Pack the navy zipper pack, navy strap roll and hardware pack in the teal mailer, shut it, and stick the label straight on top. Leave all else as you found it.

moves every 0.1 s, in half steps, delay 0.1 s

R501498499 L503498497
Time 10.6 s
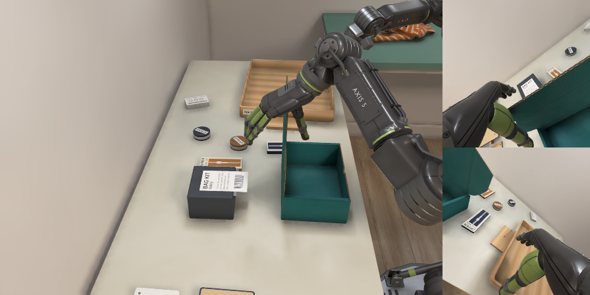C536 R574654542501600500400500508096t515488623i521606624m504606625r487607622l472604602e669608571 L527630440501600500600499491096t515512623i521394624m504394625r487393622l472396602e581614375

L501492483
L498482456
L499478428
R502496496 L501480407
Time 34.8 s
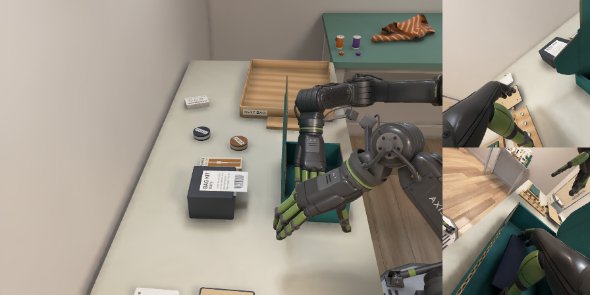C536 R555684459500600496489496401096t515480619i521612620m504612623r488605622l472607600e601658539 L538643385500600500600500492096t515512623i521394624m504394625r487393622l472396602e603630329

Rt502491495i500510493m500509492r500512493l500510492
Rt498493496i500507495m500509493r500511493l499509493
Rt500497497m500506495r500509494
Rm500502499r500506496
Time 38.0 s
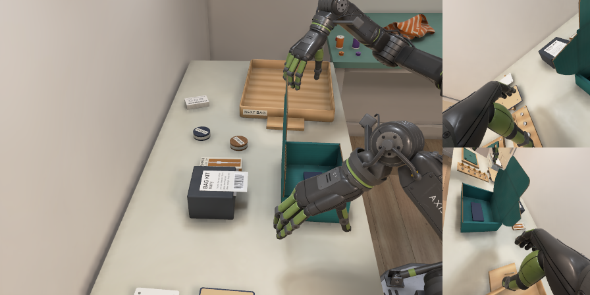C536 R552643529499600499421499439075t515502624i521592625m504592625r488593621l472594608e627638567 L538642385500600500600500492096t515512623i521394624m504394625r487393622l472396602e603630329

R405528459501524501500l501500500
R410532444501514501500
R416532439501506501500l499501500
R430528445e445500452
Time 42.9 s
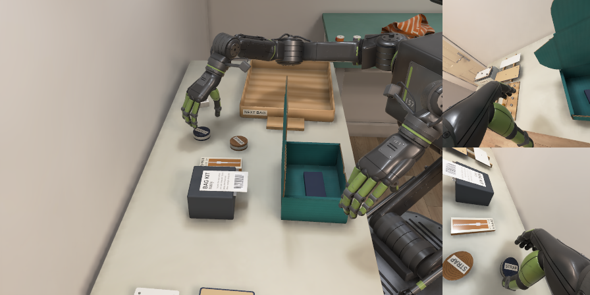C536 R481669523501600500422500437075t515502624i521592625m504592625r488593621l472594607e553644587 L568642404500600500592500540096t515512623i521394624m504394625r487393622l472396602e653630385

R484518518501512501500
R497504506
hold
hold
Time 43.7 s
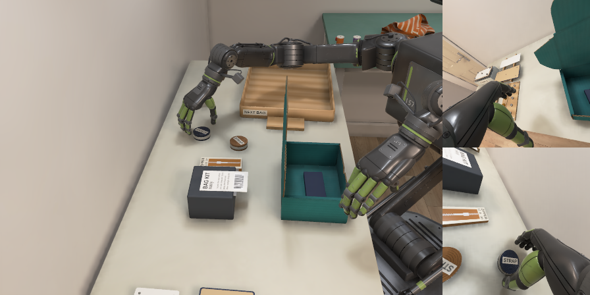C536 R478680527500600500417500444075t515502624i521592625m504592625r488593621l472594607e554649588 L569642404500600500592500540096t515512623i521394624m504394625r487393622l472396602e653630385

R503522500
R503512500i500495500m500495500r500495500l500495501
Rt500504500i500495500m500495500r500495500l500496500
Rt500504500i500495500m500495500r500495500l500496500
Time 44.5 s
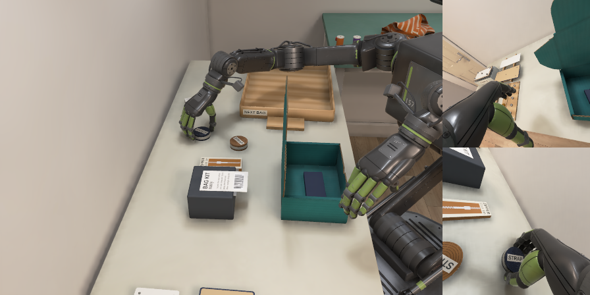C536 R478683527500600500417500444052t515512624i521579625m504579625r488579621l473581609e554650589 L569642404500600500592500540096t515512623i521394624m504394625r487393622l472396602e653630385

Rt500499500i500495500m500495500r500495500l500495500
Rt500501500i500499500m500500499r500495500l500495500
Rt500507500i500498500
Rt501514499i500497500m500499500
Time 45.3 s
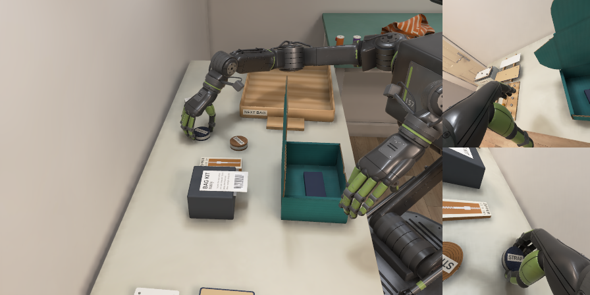C536 R478683527500600500417500444048t515515624i521578625m504578625r488573621l473574609e554650589 L569642404500600500592500540096t515512623i521394624m504394625r487393622l472396602e653630385

R503442500500502500500e494470497
R511414500
R524400500500504500500
R550406498
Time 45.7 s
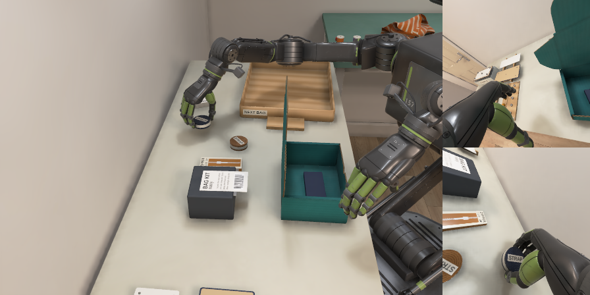C536 R480667526500600500416500446048t515514624i521577625m504576625r488571621l473573609e553643588 L569642404500600500592500540096t515512623i521394624m504394625r487393622l472396602e653630385

R574422497500504500500
R592438497
R602452496500502500500
R605460496500504500500e516484535
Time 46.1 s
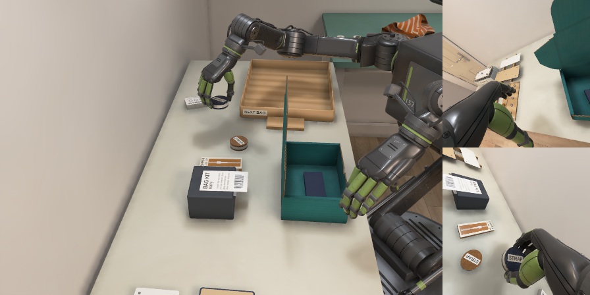C536 R496654526499600500415499448048t515514624i521577625m504576625r488571621l473573609e555640594 L569642404500600500592500540096t515512623i521394624m504394625r487393622l472396602e653630385

R604464494
R608468493500504497500
R609472492
R608474490501502499500
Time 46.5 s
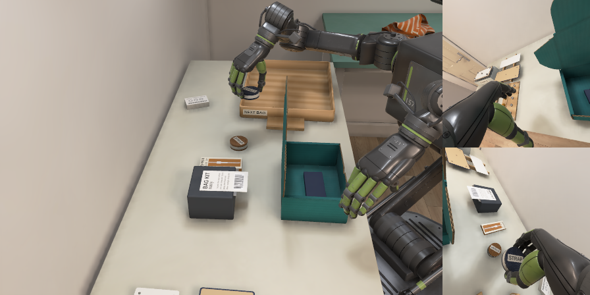C536 R519647524499600500413499450048t515514624i521577625m504576625r488571621l473573609e558637600 L569642404500600500592500540096t515512623i521394624m504394625r487393622l472396602e653630385

R609476489501504499500
R610480483t500514498i500492499e496474493
R608484479500502497500e498454489
R605492466500504497500e495438480
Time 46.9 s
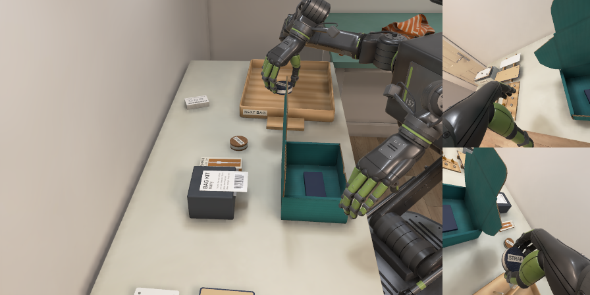C536 R542642522499600500412499452048t515514624i521577625m504576625r488571621l473573609e558633600 L569643404500600500592500540096t515512623i521394624m504394625r487393622l472396602e653630385

R597498452e493426460
R574506429500504500500e487426436
R552510409e480440407
R530514396500504497500e483448399
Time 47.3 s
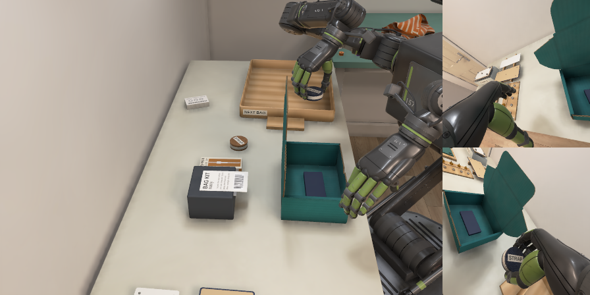C536 R562643506499600500411499455048t515514624i521577625m504577625r488571621l473573609e555615586 L569642404500600500592500540096t515512623i521394624m504394625r487393622l472396602e653630385

R513518393e489462393
R501518395500504500500e490482395
R497520394e494496394
R496524395497502500500e500504400
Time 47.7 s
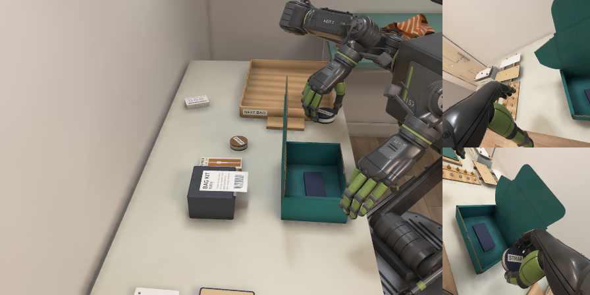C536 R563647485500600501410501457048t515514624i521577625m504577625r488571621l473573609e554609568 L569643403500600500592500540096t515512623i521394624m504394625r487393622l472396602e653630385

R494530402497504500500
R496540433
R499546466499502501500
R499530490
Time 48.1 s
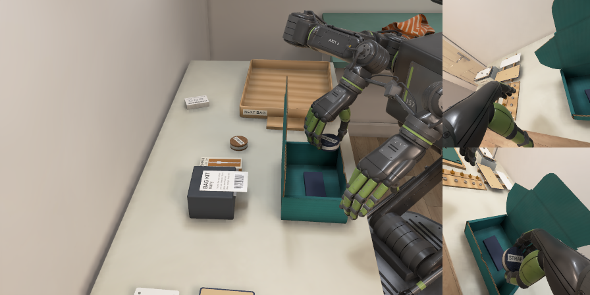C536 R562656467500600501409500460048t515514624i521577625m504577625r488571621l473573609e554613547 L569643403500600500592500540096t515512623i521394624m504394625r487393622l472396602e653630385

R500510500
hold
hold
R487512504
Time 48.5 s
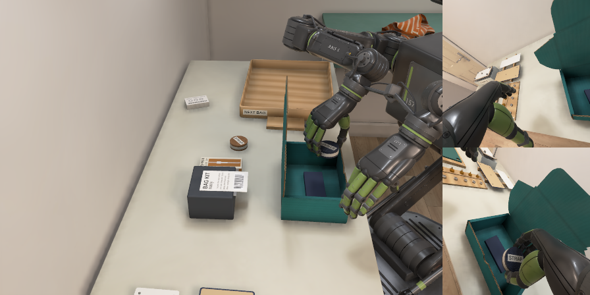C536 R562658466500600500408500460048t515514624i521577625m504577625r488571621l473573609e554614547 L569642403500600500592500540096t515512623i521394624m504394625r487393622l472396602e653630385

R473530506
R470550506
R476560506
R487562504e491532508
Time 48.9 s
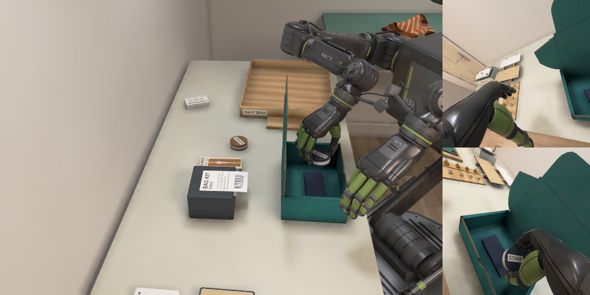C536 R557666467500600500409500460048t515514624i521577625m504577625r488571621l473573609e552618549 L569643403500600500592500540096t515512623i521394624m504394625r487393622l472396602e653630385

R497558503e494526503
R500544503
R500530503t500510499i500494500m501495499
R501514501t500503500i500498500m500498500
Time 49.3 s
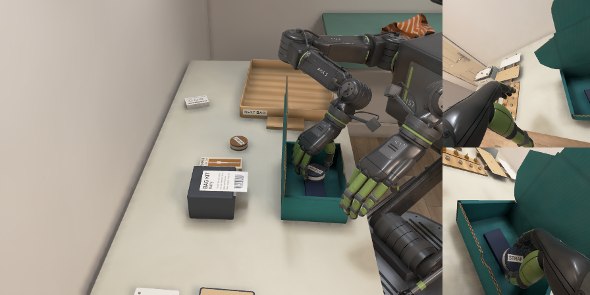C536 R556679467500600500409500460048t515514624i521577625m504577625r488571621l473573609e551625549 L569643403500600500592500540096t515512623i521394624m504394625r487393622l472396602e653630385

Rt500499500i500501500m500501500r500501500l500501500
Rt500497500i500503500m500503500r500504500l500504500
Rt500496500i500505500m500505500r500506500l500506500
Rt500490500i500511500m500512500r500515500l500515500
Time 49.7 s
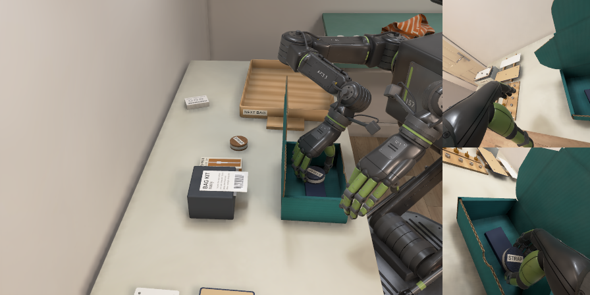C536 R556679467500600500409500460053t515511624i521580625m504579626r488573621l472575609e551625549 L569643403500600500592500540096t515512623i521394624m504394625r487393622l472396602e653630385

Rt500493500i500509500m500510500r500515500
Rt500496500l501508499
Rl500504499
hold
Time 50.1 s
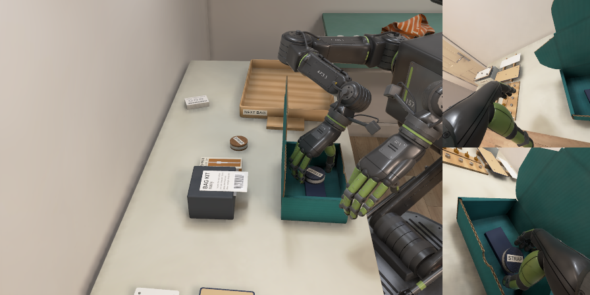C536 R556679467500600500409500460071t515504624i522589626m504589626r488589621l473590609e551625549 L569643403500600500592500540096t515512623i521394624m504394625r487393622l472396602e653630385

Rt500501500
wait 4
R501498504
hold
R500498503
hold
hold
R500470503
